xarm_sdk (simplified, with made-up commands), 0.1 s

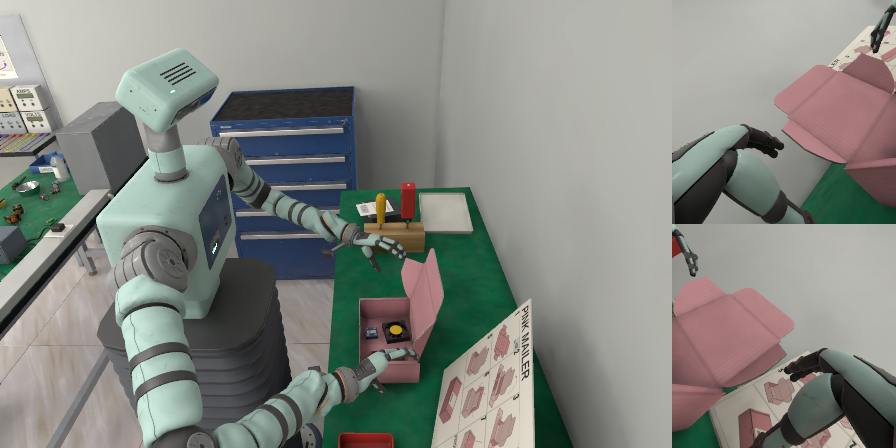R 456 -184 957, 62 33 -71, 62 34 70, 81, tips 13 -11 103, 18 90 104, 3 90 106. L 454 180 957, 63 -33 -71, -62 33 -71, 81, tips 12 11 103, 18 -89 104, 3 -89 105. Base. Camera 416 -831 1745, -8 83 -55, 100 6 -6
right.set_servo_cartesian([456.1, -183.8, 957.1, 135.3, 0.2, 118.4])
right.set_gripper_position(850)
right.move_thumb(12.9, -10.6, 103.2)
right.move_index(17.6, 89.6, 104.0)
right.move_middle(3.4, 89.8, 105.8)
left.set_servo_cartesian([454.0, 179.7, 956.9, -134.9, 0.1, -117.7])
left.set_gripper_position(850)
left.move_thumb(12.3, 10.5, 103.1)
left.move_index(18.0, -89.3, 103.8)
left.move_middle(3.3, -89.3, 105.4)
base.move(0.0, 0.0, 0.0)

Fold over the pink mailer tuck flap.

right.set_servo_cartesian([453.9, -174.9, 964.0, 134.1, 0.1, 118.2])
right.move_thumb(13.1, -10.1, 103.4)
right.move_index(18.0, 90.0, 104.0)
right.move_middle(3.6, 89.4, 105.9)
left.set_servo_cartesian([445.0, 178.2, 954.3, -136.7, -0.1, -117.7])
left.move_thumb(12.3, 10.2, 103.5)
left.move_index(18.0, -89.4, 103.8)
left.move_middle(3.3, -88.7, 105.3)
base.move(0.0, -0.2, 0.0)
